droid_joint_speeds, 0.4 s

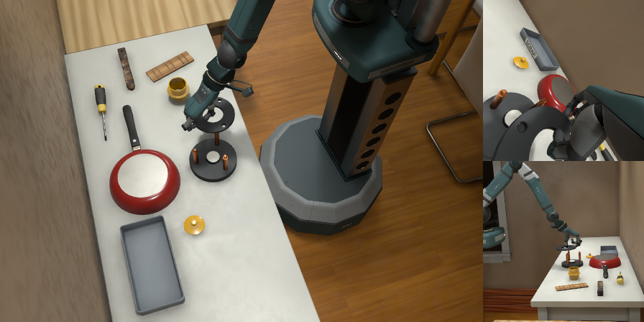R joints -10 35 120 -13 -7, 576 104 126, 4 -7 -100, 96 28 2, 13, tips 18 25 107, 19 67 108, 5 40 64. Torso joints 755. Base. Camera 793 875 1293, -21 -46 -87, -92 39 2

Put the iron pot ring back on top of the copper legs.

[-0.25, 0.25, -0.40, 0.17, -0.10, 1.00, 0.000, 0.000, 0.000, 0.000, 0.000, 0.000, 0.000, 0.000, 0.000, 0.000, 0.000, 0.000, 0.000]
